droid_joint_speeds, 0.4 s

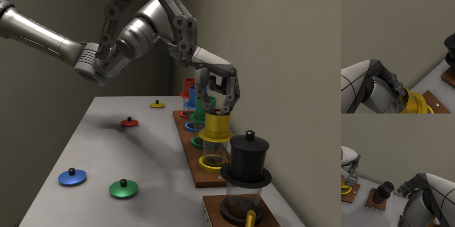R joints 85 58 -56 101 -114 92 -113, 644 -162 295, 0 0 -100, 99 -17 0, 104, tips 9 -10 133, 25 112 135, 7 113 135, -11 113 131. L joints 60 17 -44 85 19 -87 56, 781 20 152, 12 0 -99, -99 0 -12, 4, tips 17 -39 133, 26 -58 135, 7 -61 135, -11 -46 61. Torso joints 678. Camera 704 -569 344, -4 95 -32, 100 5 2

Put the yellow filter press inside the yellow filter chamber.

[0.00, 0.00, 0.00, 0.00, 0.00, 0.00, 0.00, 0.00, 0.000, 0.000, 0.000, 0.000, 0.000, 0.000, 0.000, 0.000, 0.000, 0.000, 0.000, 0.000, 0.01, -0.01, 0.00, -0.01, -0.01, -0.02, 0.01, 0.93, 0.002, 0.010, 0.003, 0.001, -0.005, 0.001, 0.000, -0.008, 0.003, 0.000, 0.000, 0.000, 0.000]
